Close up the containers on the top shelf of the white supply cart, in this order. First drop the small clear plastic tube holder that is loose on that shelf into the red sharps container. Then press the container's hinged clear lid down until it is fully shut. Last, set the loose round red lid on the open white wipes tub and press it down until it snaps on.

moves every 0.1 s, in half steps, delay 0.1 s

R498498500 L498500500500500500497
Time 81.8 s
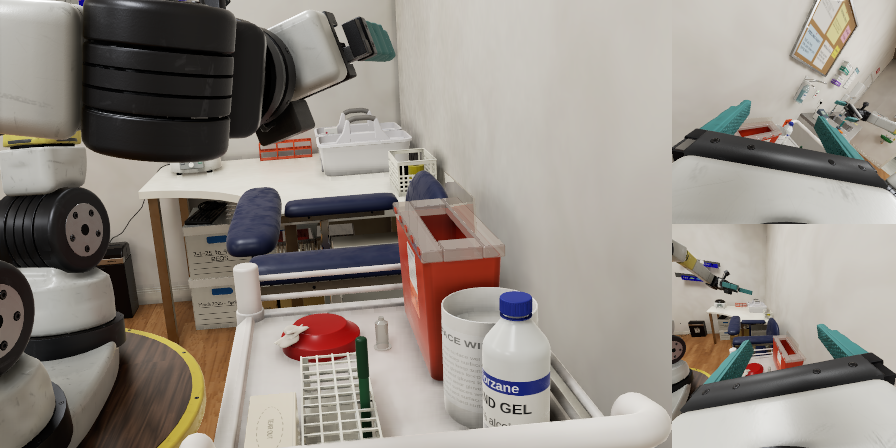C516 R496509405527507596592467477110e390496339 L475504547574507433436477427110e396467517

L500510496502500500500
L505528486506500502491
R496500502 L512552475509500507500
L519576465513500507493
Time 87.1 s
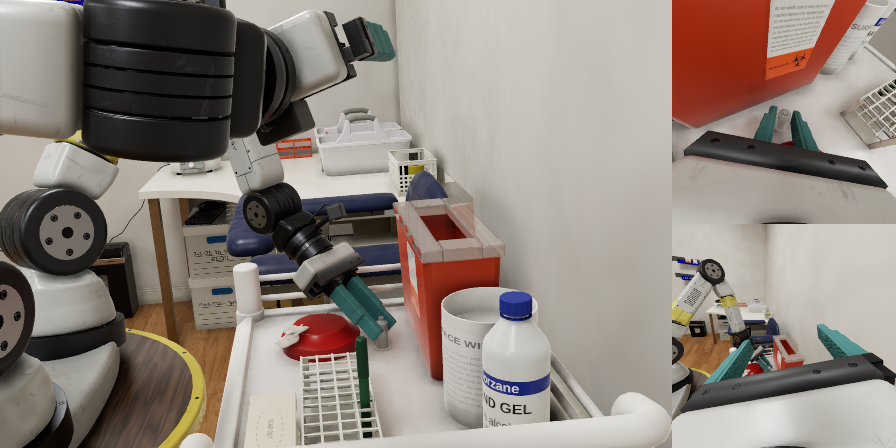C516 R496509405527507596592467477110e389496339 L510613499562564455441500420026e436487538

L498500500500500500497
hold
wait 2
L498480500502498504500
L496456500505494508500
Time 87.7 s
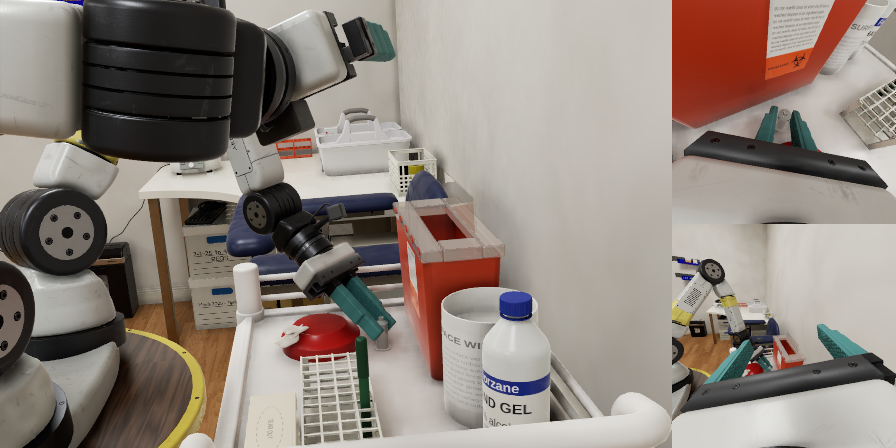C516 R496509405527507596592467477110e389496339 L510613499561565455441500419023e436487538

L496428498509488511500
L496408496509486511500
L494396496505486506500
L496392500500484502500
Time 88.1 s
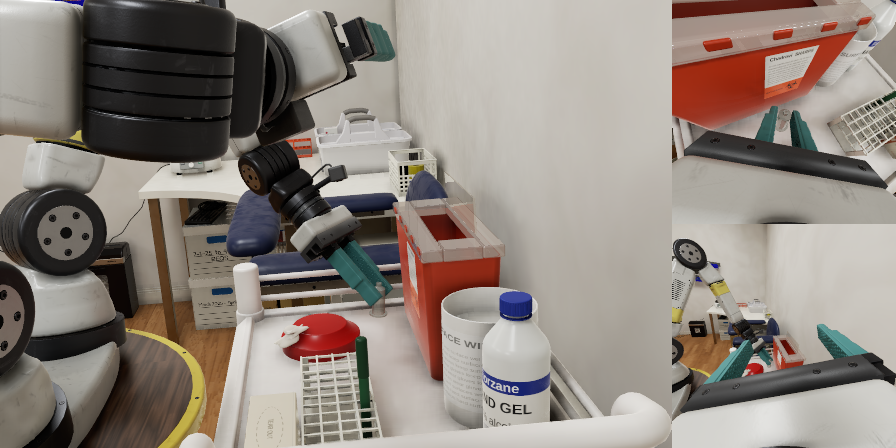C516 R495509405527507596592467477110e389496339 L510596498560571464448500415023e423475526

L500394502498480498500
L502402502496474496500
L506418504496468496500
L507432507498464496500
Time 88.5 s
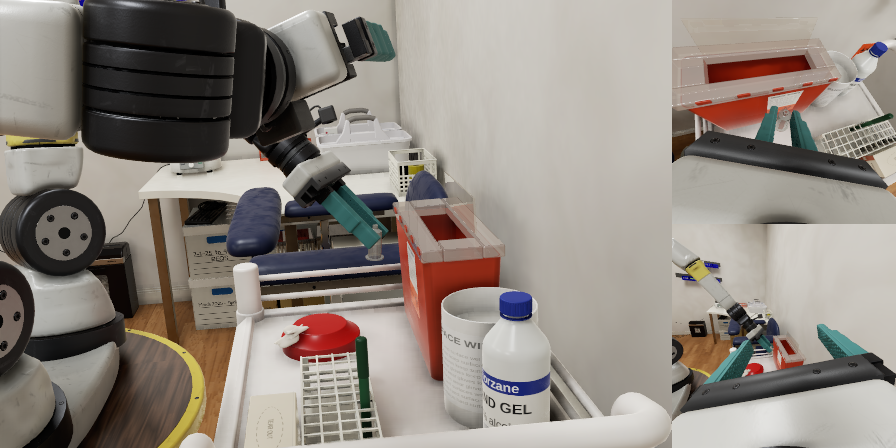C516 R495509404527507596592467477110e390496339 L510574499566570474463500407023e404466509

L509438507498464496500
L511442507498464496500
L527452508498466496500
L547464510499472492500e521498488
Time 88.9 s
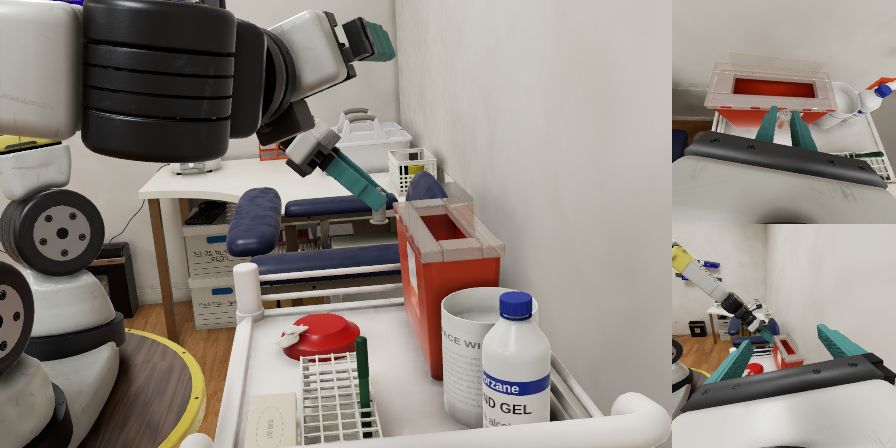C516 R495509404527507596592467477110e390496339 L513561500573568492489501401023e392464500

L573484512499478490500e557504533
L587498513499484488500
L574502508499490488500
L550500504499494492500
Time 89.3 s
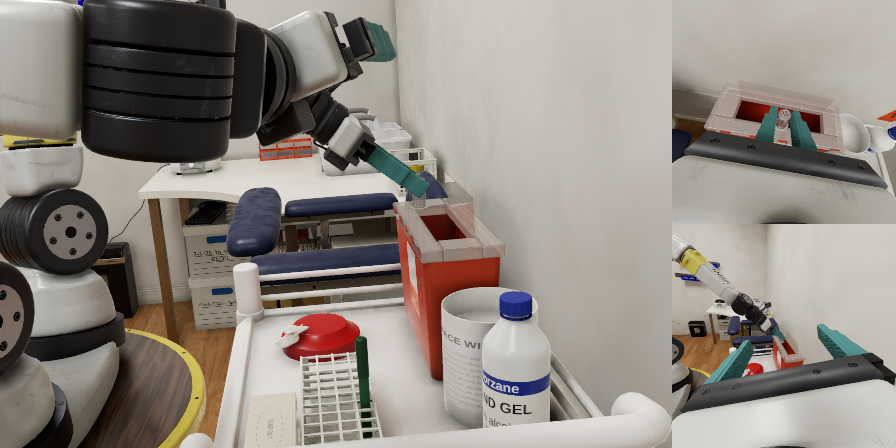C516 R496509405527507596592467477110e390496340 L531559502578562504505500400023e405466509

L526498500500498496500
L510500501
L502498502500500498500
hold
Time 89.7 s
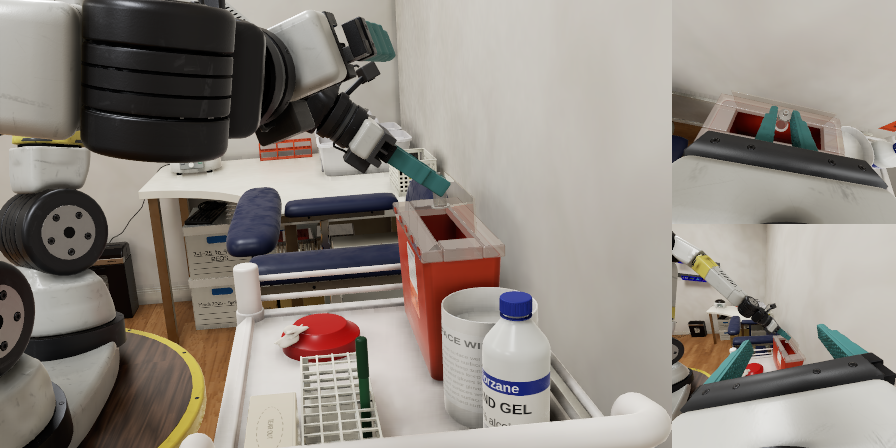C516 R495509404527507596592467477110e389496340 L535559502579561505506500400023e409467512

hold
hold
L498516502
L498532502
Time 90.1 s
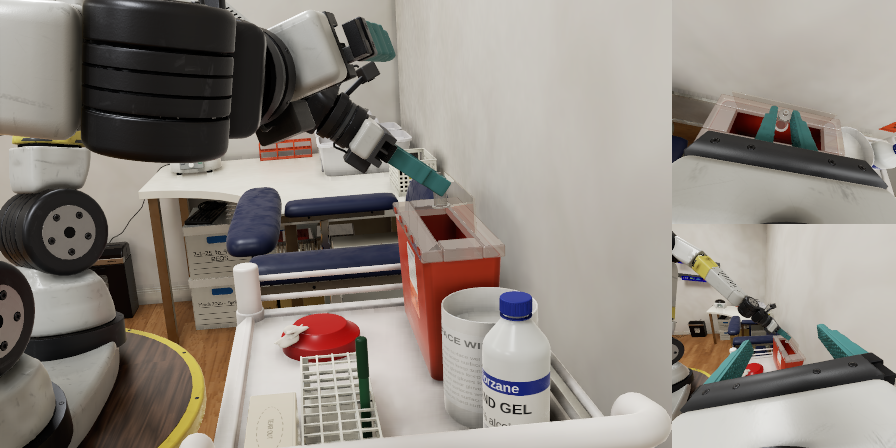C516 R496509404527507596592467477110e389496339 L535559502580560505506500400023e409467512

L498536502
L496532502500500500519
L496520502
hold
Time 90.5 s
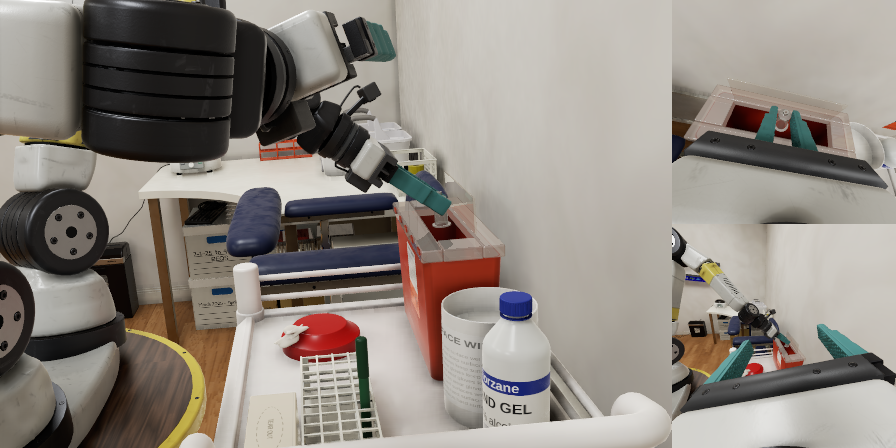C516 R496509405527507596592467477110e389496339 L535567502580560505506500400023e414469517

hold
hold
hold
hold
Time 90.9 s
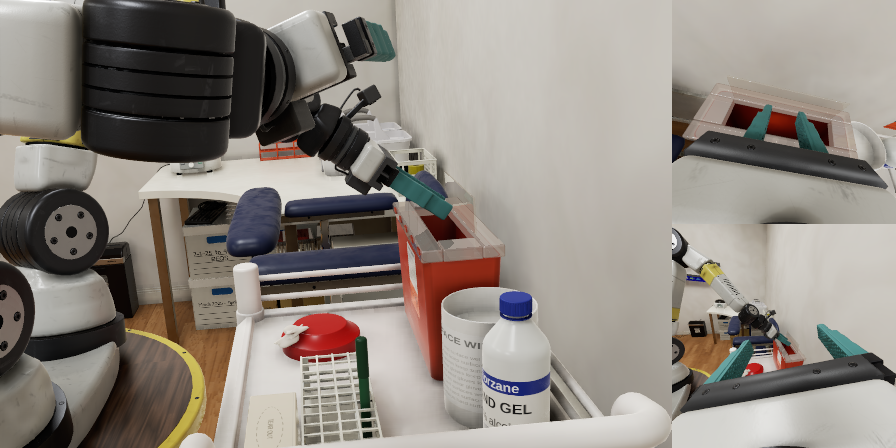C516 R496509405527507596592467477110e389496339 L535567502580560505506500400042e415470518

hold
hold
hold
hold
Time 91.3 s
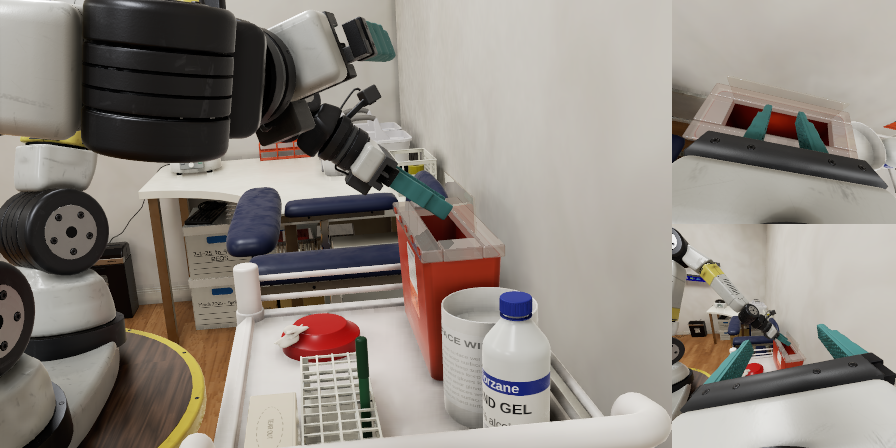C516 R496509405527507596592467477110e389496339 L535567502580560505506500400042e415470518

L498482502500500502500
L498466502499500506500
L500458502499500506500
L502460502499500506500
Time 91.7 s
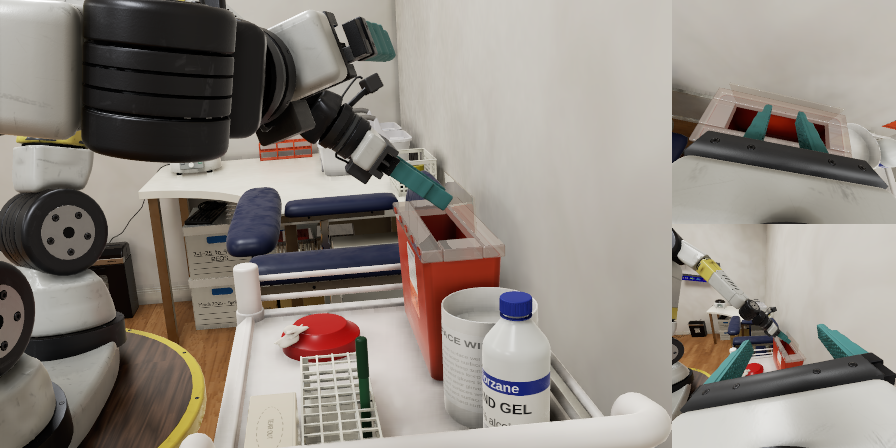C516 R495509404527507596592467477110e389496339 L535561503578563505506500400042e411467512

L504462502499500506500
L510462501499500506500
L530468503499500506500
L548478504e541516536
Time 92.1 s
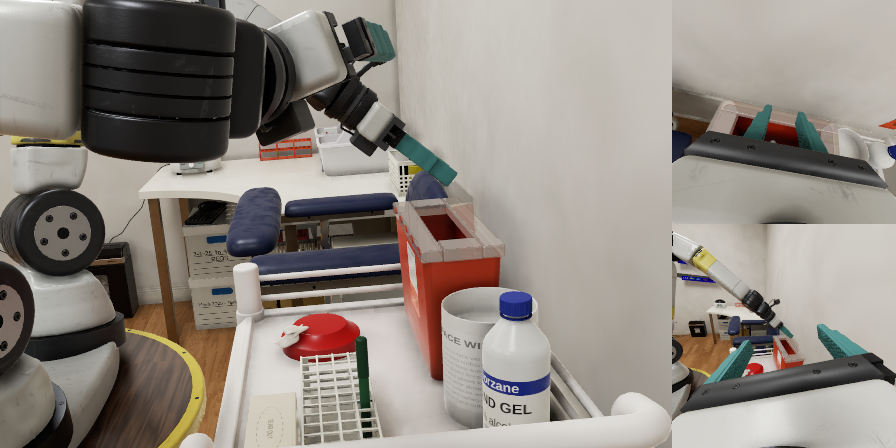C516 R495509404527507596592467477110e389496339 L537554503575566505506500400042e409467510

L548492504500500502500
L534504505
L508522501
L484534501
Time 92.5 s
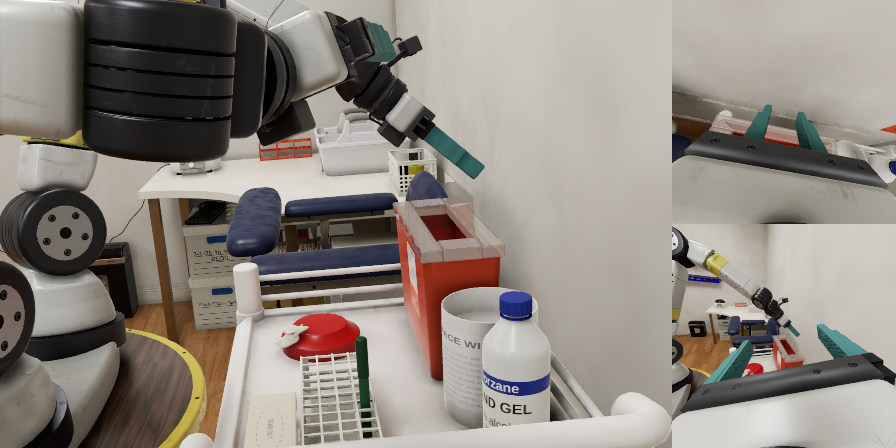C516 R496509405527507596592467477110e389496340 L546554503574567505506500400042e418470516

L464528501
L454518500
L450522500
L454526498
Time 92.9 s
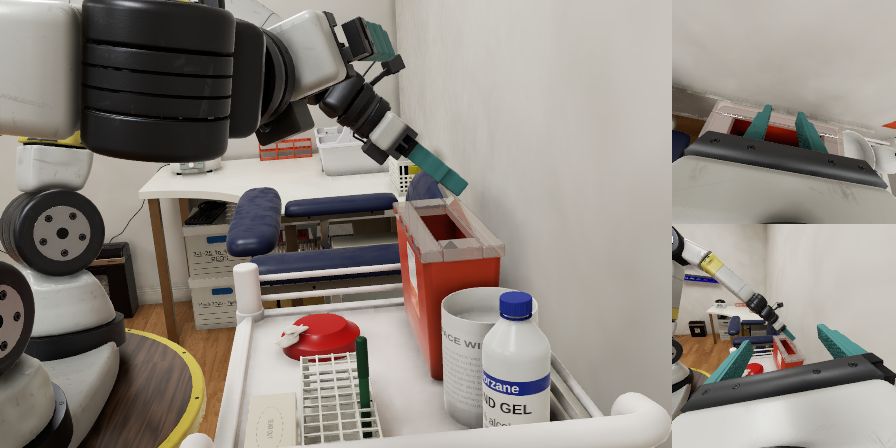C516 R495509404527507596592467477110e389496339 L538560503574567505506500400042e413468512

L462528499
L468530501
L478532502
L488530501
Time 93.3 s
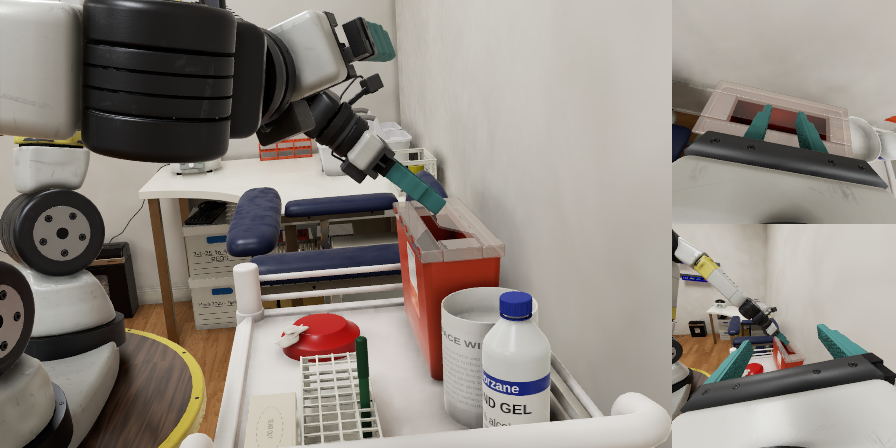C516 R496509404527507596592467477110e390496339 L531566502574567505506500400042e411467511

L494528501
L496530502
L498536502
L498544504
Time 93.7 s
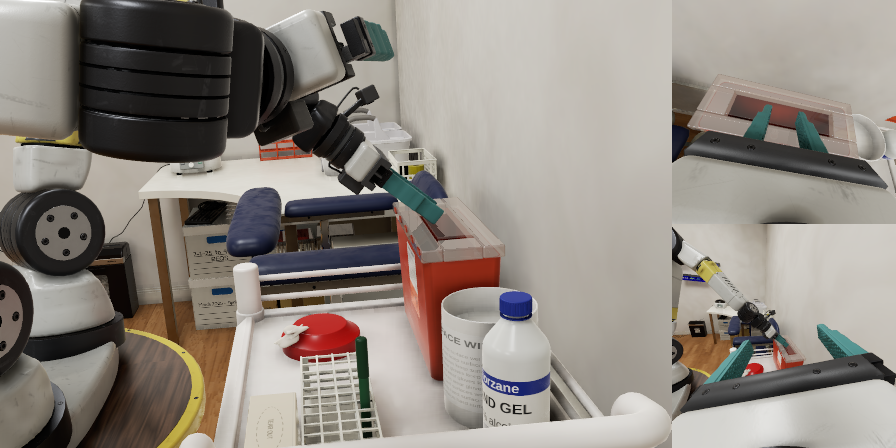C516 R495509404527507596592467477110e390496339 L531568502576565505506500400042e414468514

L496546504
hold
hold
R501504512498506502500 L490528503
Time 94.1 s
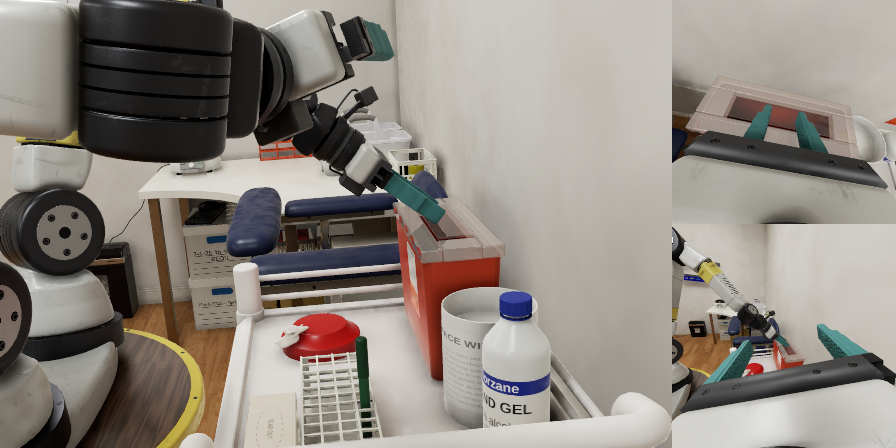C516 R495509404527507596592467477110e390496339 L532568502577563505506500400042e414469515

R502508520494514503496 L488510503
R502510526491520507500 L488484505
R501512530489522509500 L487458507500498504500
R501514532487526509500 L484442521500496500500
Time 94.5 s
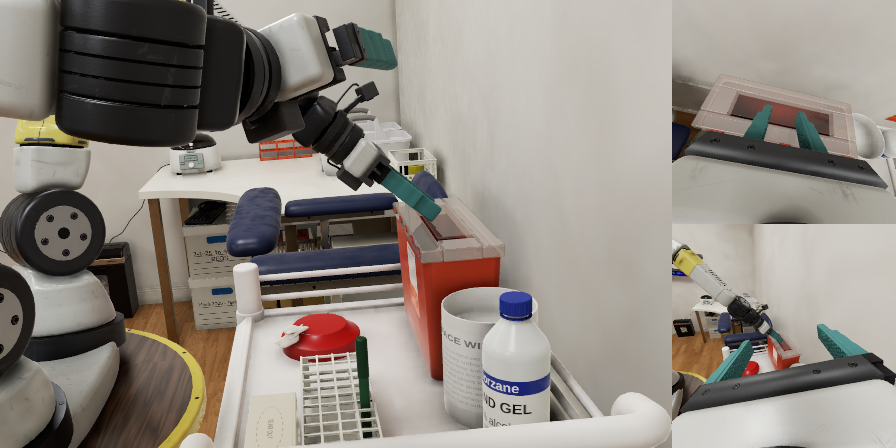C516 R497511409537513592590470468106e385491344 L530566503574567505506500400042e411467512

R503516534487530511497 L480452542502490498500
R503520538487532513493 L478464568502484496500
R503522538485534513500 L476476590500480496500
R503522540485534511497 L473482600500478496500
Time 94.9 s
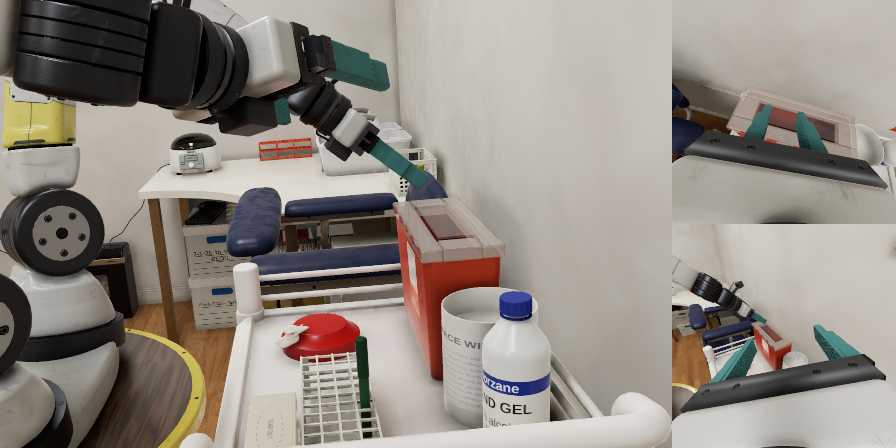C516 R498516416555526580583473451099e375483357 L526556514575565512515501401042e402465506

R502524542485532511500 L473484602502478494500
R504530550485532511496 L473482602502478494500
R503538560483532511500 L473482602502476494500
R502546570483530509495 L473482600502476494500
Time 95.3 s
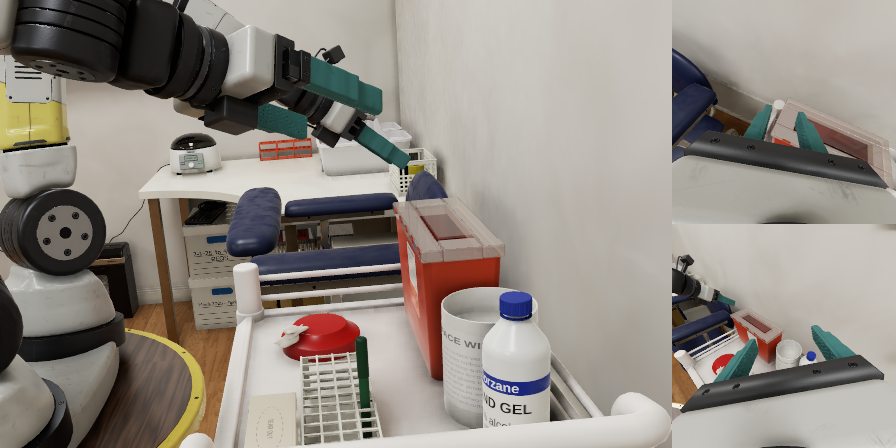C516 R499522426570539560571473435092e367478370 L521553536574562525531501405042e397464504

R503556579483526509500 L471482600502478494500
R505560585483520507497 L472482598502478496500
R505562587486514503500 L474482596502478496500
R505564587488510501496 L477486580502480496500
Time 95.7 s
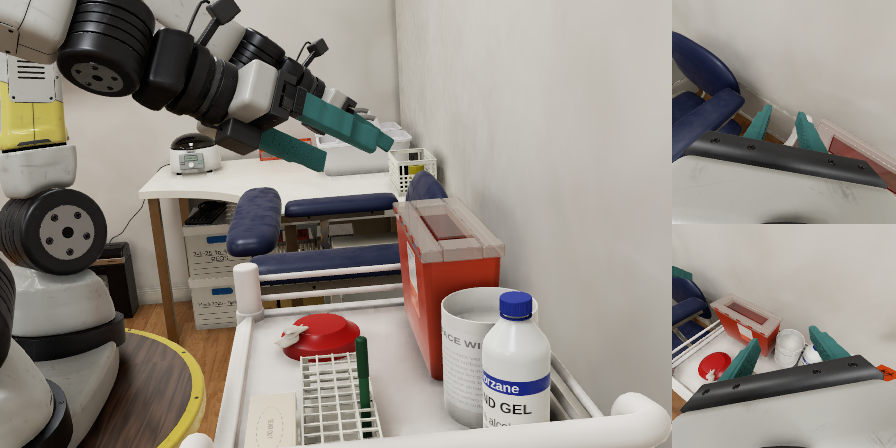C516 R500535443577550540560468427084e369471386 L515549558571559538547500412042e396464504

R505566587488506501500 L483490555502486496500
R503566585488502501497e590476548 L489494531500492498500
R499566584490502501500 L493496515
R493568584492502501496 L496496506
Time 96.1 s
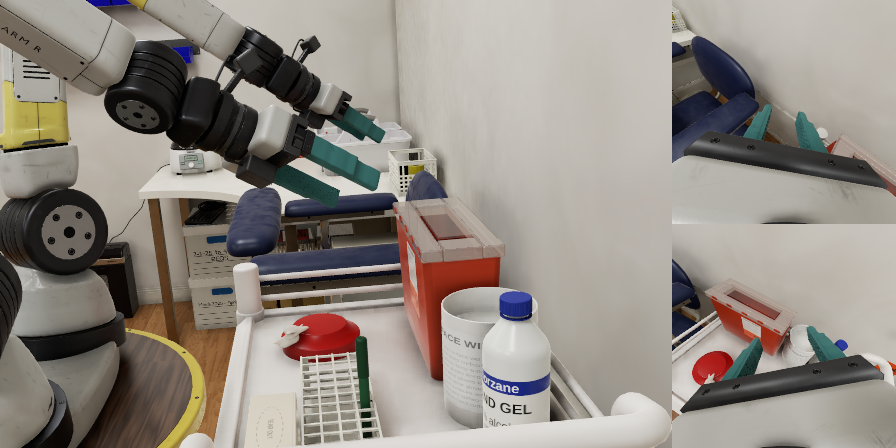C516 R502552464578554531556461427077e392464399 L512548569568558545555500416042e396465506

R487570581490502503500
R477572576490506505495
R464574571489508509500
R452574564491510511495
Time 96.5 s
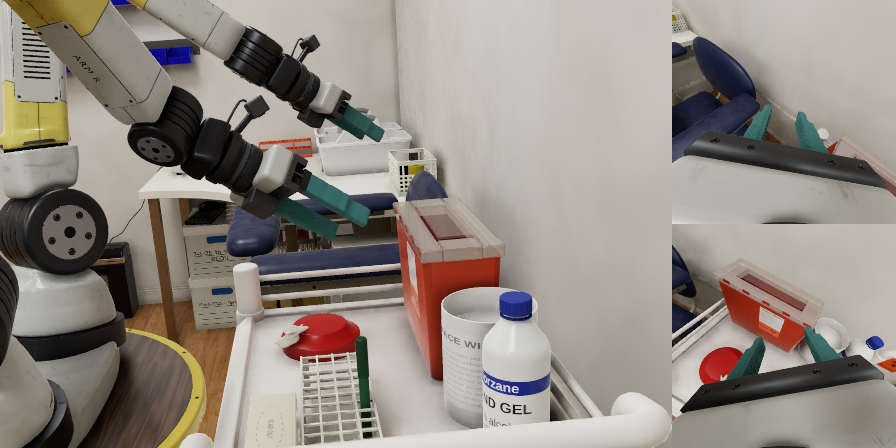C516 R497568481576560523555458428068e418465409 L512548569568558545555500416042e396464505

R443574555491514513500
R432572548491516515494
R422570542490516519500
R417566533492518521495
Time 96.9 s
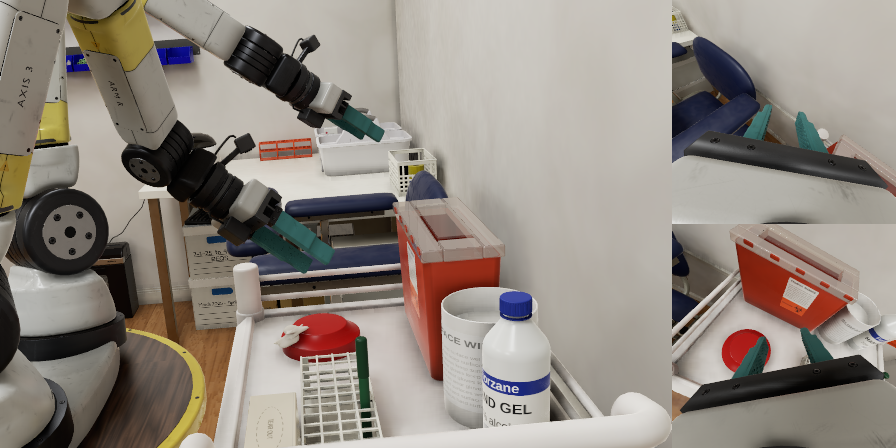C516 R483584492571570510552459425057e434471427 L512548569568558545555500416042e396464505

R413562527494520522500
R422550519494516518500
R443534511495512514500
R465520505497508510500
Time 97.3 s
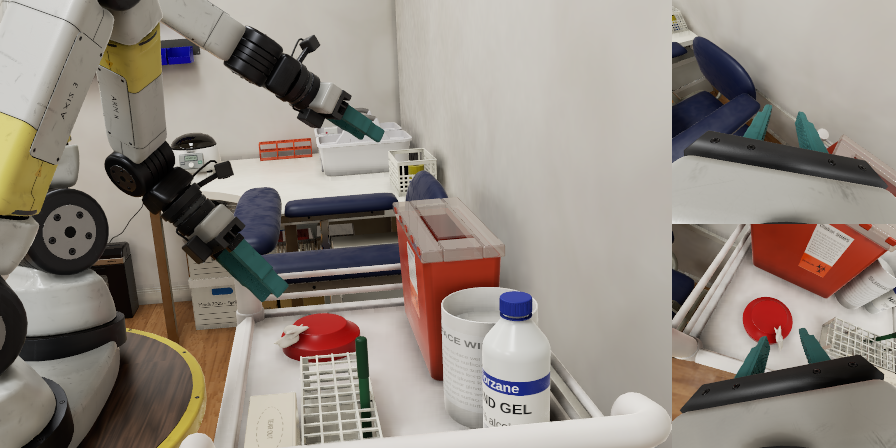C516 R467595497561579498547462421052e439477441 L512548569568558545555500416042e396464505

R482510502
hold
R496500498
R498500498
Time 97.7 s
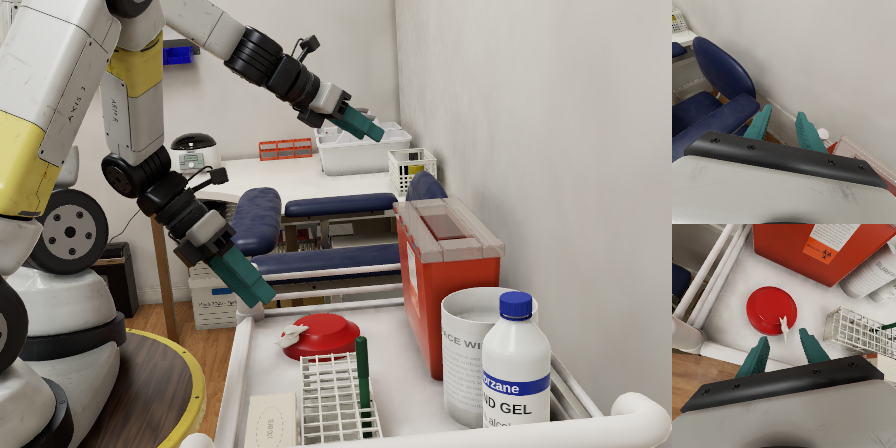C516 R465597498560580497547462420052e440478442 L512548569568558545555500416042e396464505

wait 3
R498498498
R496496496 L497498494
hold
hold
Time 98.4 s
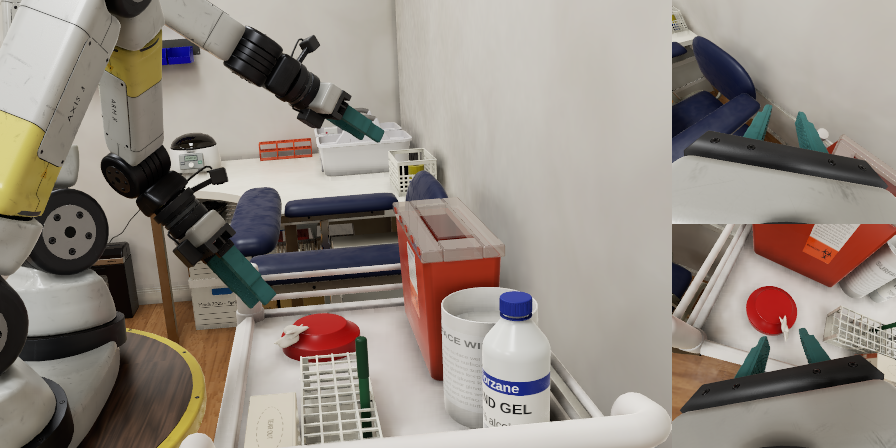C516 R465597497560580497547462420052e440477442 L512548569568558545555500416042e396464505

L498498498
hold
R500500498500500500495
R506514495
R513532491
R521548488e537528519
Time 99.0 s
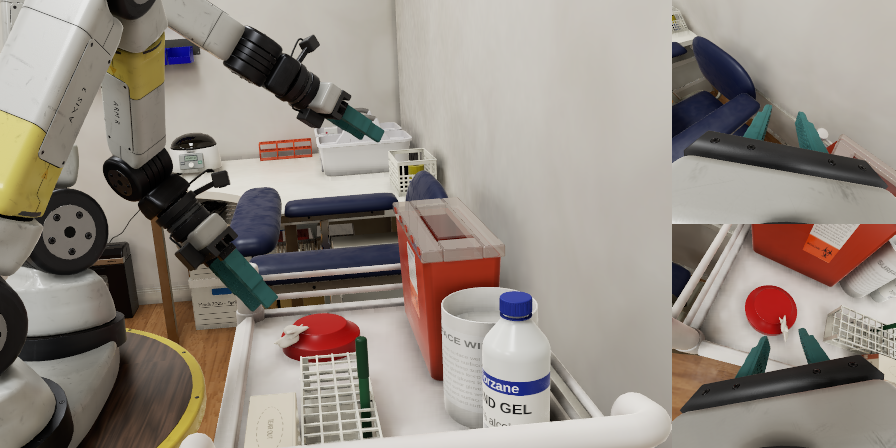C516 R466599497560580497547462420047e440478443 L512548569568558545555500416042e396464505

R525556488502500500495
R523550488
R517536491500498500495
R508518495
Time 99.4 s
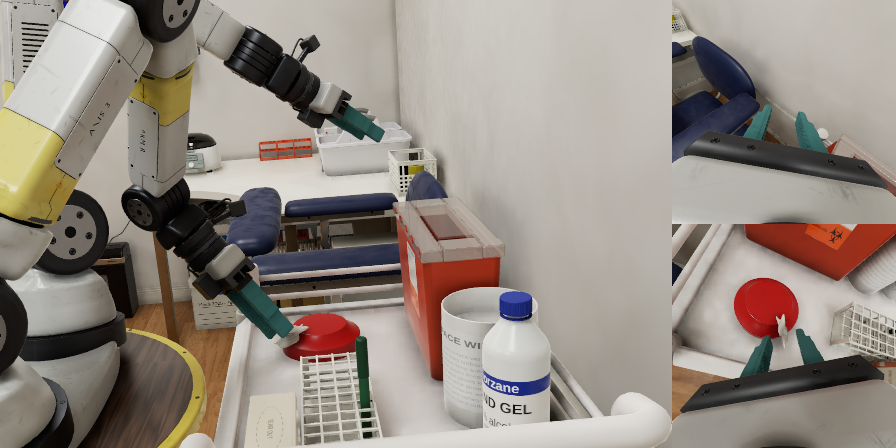C516 R472611495559580497547463420037e449485448 L512548569568558545555500416042e396464505

R502504498500500500495
hold
R498498498500500500495
hold
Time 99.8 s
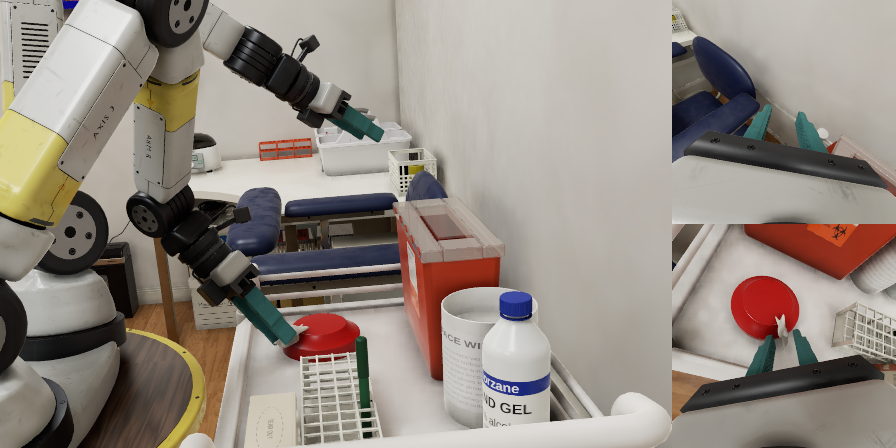C516 R472612495559581497547462420027e449486448 L512548569568558545555500416042e396464505

R498500498500500500495
hold
R498498498502500500495
hold
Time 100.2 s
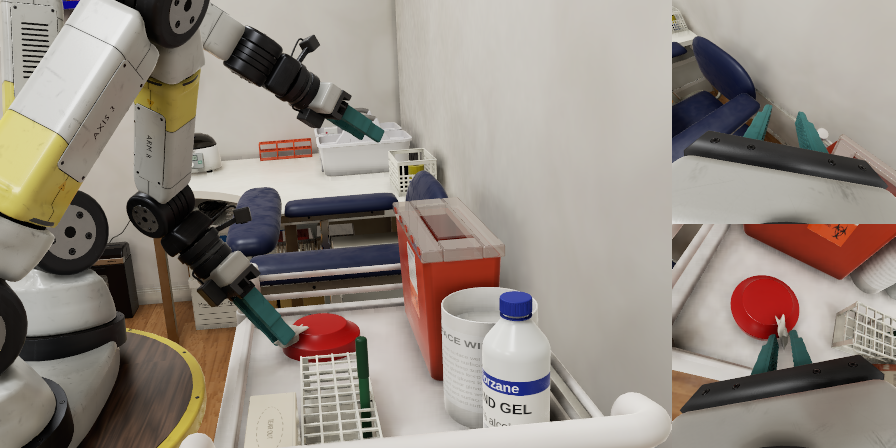C516 R472612495559581497547463420017e449486448 L512548569568558545555500416042e396464505

R498498498500500498495
hold
R498498500500500500500
hold
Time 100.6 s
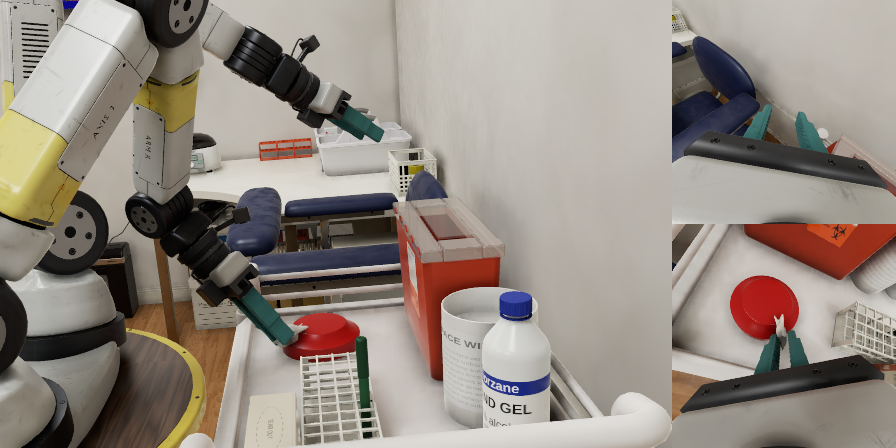C516 R472612495559580497547463420016e449486448 L512548569568558545555500416042e396464505

hold
R498478498
R498454500
R500426502
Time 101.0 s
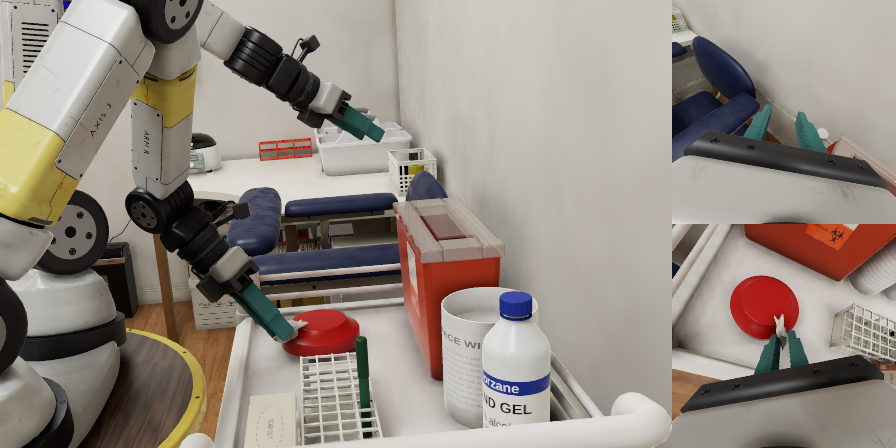C516 R472607495559581498547463420016e447483445 L512548569568558545555500416042e396464505

R502406500
R501400494500502498500
R503406484500506496500
R510428459501514492500
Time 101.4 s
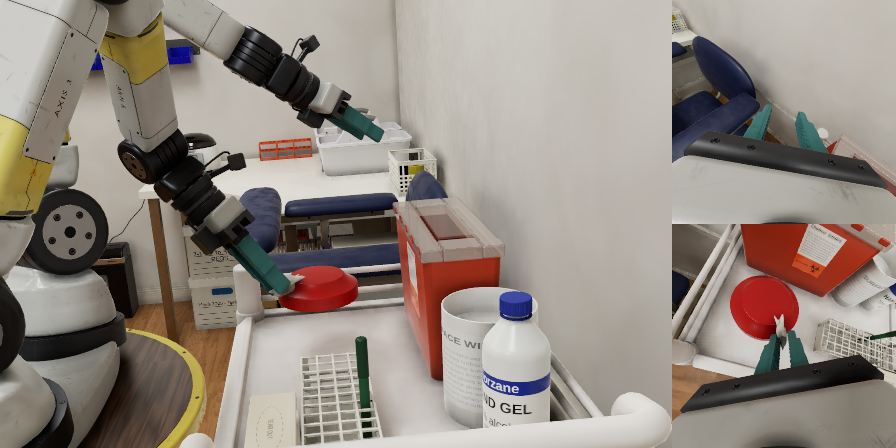C516 R473589494560580497546463420016e438475435 L512548569568558545555500416042e396464505

R514454431501522488500
R518474409503528486500
R521484399503532484500
R527486394501530484500
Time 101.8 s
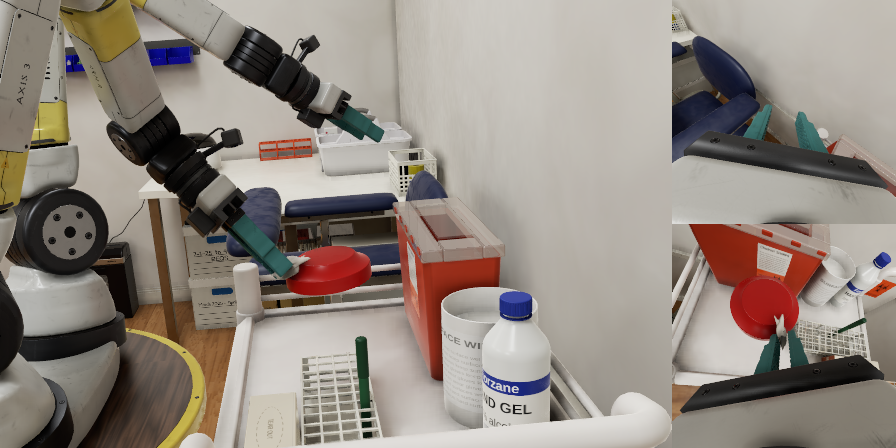C516 R476580479565575488528461412016e429469424 L512548569568558545555500416042e396464505

R533484392501524486500
R541482397501516492500
R546480402500508496500
R556478412500498500500
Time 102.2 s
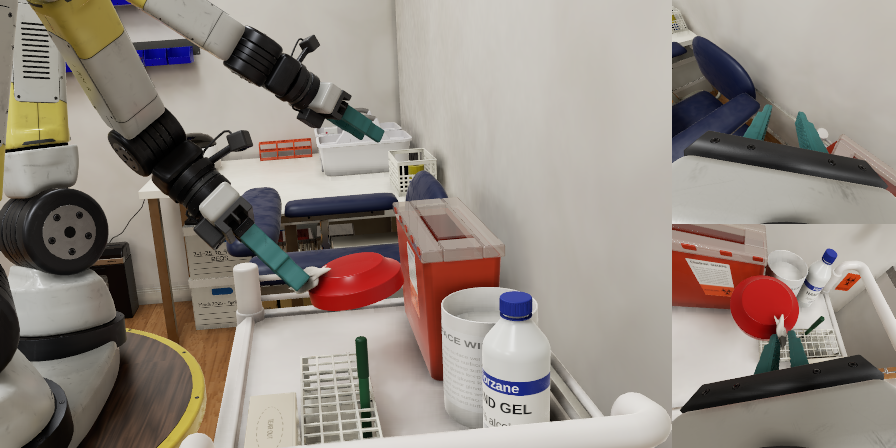C516 R486576454568570478511461409016e418465412 L512548569568558545555500416042e396464505

R557478423500492504500
R545482442500490504500
R531486464500492502500
R516492481498496502500
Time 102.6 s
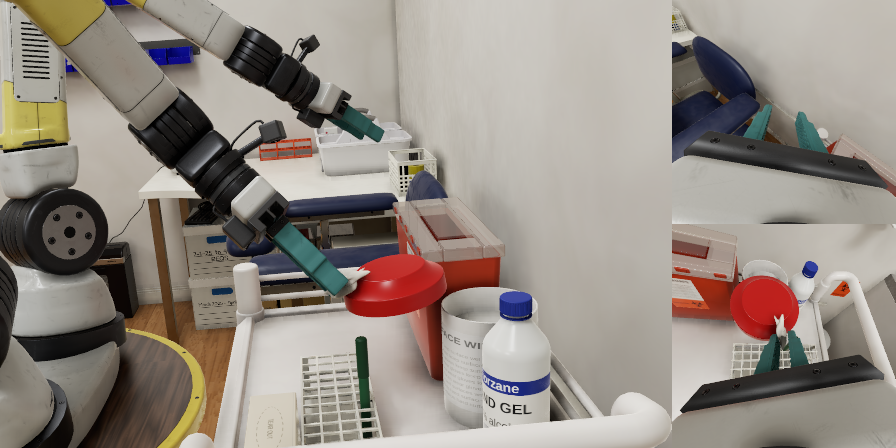C516 R496573442567572482517461410016e410464405 L512548569568558545555500416042e396464505

R507496491
R500498496500498500500
R498498500
hold
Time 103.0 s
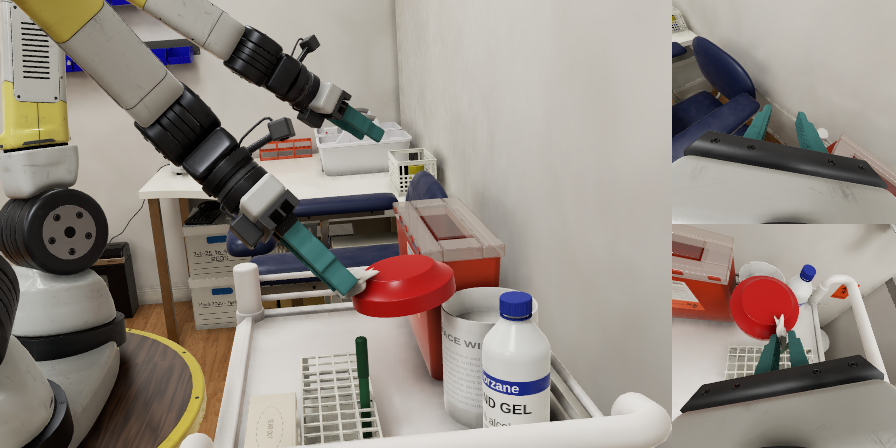C516 R498572440567572483519460410016e409464404 L512548569568558545555500416042e396464505

hold
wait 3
R498500500
hold
hold
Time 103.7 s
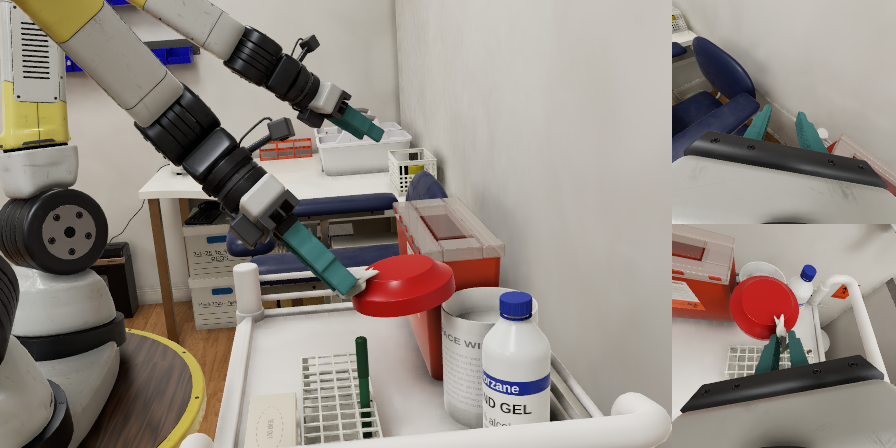C516 R498572440567572483519460410016e409464404 L512548569568558545555500416042e396464505

hold
R514504501
R534510503
R552516504498500500500
R564518507498500500500
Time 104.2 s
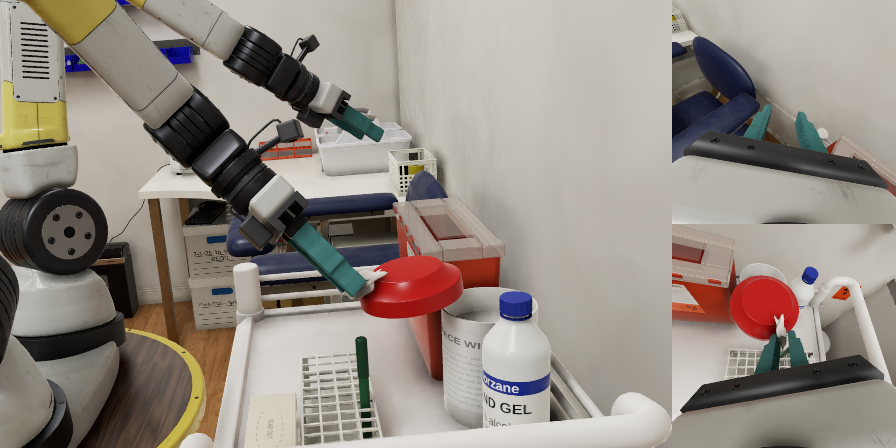C516 R503574441567572482520460410016e417465406 L512548569568558545555500416042e396464505

R564514507
R558510507500500500500
R550504506
R542502506e542514502
